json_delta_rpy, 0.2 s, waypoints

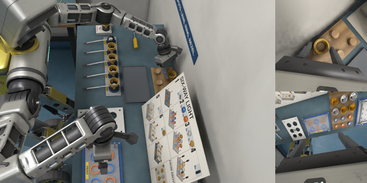R 301 -390 311, 0 0 -100, 0 -100 0, 110. L 659 113 37, 32 -42 -85, -80 -60 0, 60. Base. Camera 318 -680 1081, 12 55 -83, 99 -11 7

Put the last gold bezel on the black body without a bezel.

{"right": {"position": {"x": 0.0, "y": 0.1, "z": -0.1}}, "left": {"position": {"x": -0.1, "y": -0.2, "z": 0.0}, "rotation": {"roll": 0.5, "pitch": 0.0, "yaw": 0.0}, "grip": 0.40}}
